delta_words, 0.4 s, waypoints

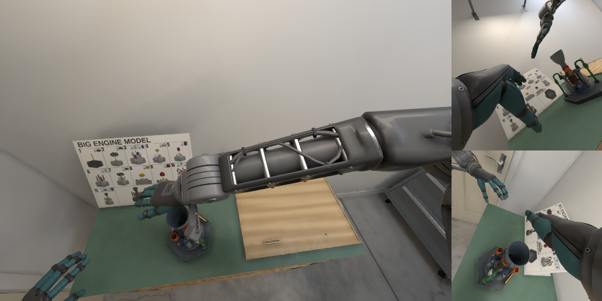R -136 457 154, 0 100 0, -97 0 24, 29, tips 56 104 74, 27 143 97, 4 153 102, -17 143 100. L -390 573 16, 34 64 68, -27 76 -58, 96, tips 15 12 123, 21 -106 124, 4 -106 125, -13 -107 122. Base. Camera 722, 0 78 62, 100 0 0

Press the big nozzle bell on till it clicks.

R right 0 open 6t505420546i489466525m501396496r505410504 L right 0 B500500500
